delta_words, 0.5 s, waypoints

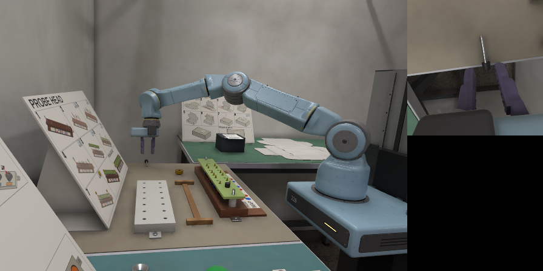R -184 255 1026, 6 97 -24, -97 0 -25, 25. Base. Camera 306, 1 17 98, 100 -7 0

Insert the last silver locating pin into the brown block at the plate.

R left 9 down 11 away 9 tipnear 2 B500500500
